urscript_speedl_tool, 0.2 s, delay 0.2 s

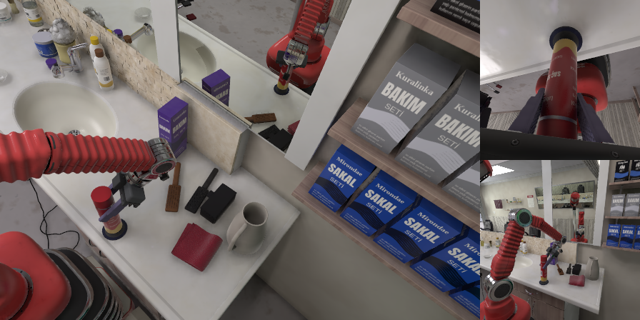R -276 851 424, -60 77 -23, 36 0 -93, 53. Camera 1853, 13 78 61, 99 -17 0

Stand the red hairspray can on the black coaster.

speedl(in_tool([0.019, 0.000, 0.030, 0.00, 0.00, 0.00]), a=5)
rq_move(95)
